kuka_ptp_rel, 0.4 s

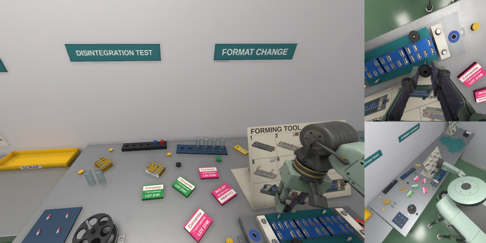R joints 99 102 -73 117 -71 99 -151, 547 -252 112, 0 0 -100, 12 99 0, 24. Torso joints 605. Base. Camera 245 15 541, 86 14 -49, 16 -99 0

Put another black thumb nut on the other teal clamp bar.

PTP_REL {A1 -0.12, A2 -1.72, A3 -2.48, A4 1.27, A5 -2.58, A6 -1.61, A7 0.45}
GRIP(21.0)
